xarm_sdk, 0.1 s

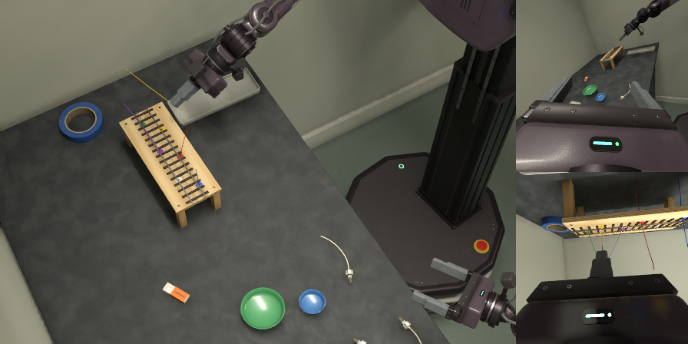R 613 -353 1014, 87 -7 -50, 8 100 1, 0. L 477 367 1065, 41 -91 -7, -84 -35 -41, 110. Base. Camera 1132 741 2604, -30 -44 -85, -80 60 -3
right.set_servo_cartesian([612.6, -353.3, 1014.0, 179.2, 60.3, 174.5])
right.set_gripper_position(0)
left.set_servo_cartesian([476.6, 366.6, 1065.0, -99.6, -65.2, -147.0])
left.set_gripper_position(850)
base.move(0.0, 0.0, 0.0)

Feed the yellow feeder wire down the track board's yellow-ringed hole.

right.set_servo_cartesian([648.1, -357.8, 1006.0, 178.0, 66.5, 172.9])
left.set_servo_cartesian([476.7, 366.9, 1064.8, -99.4, -65.2, -147.2])
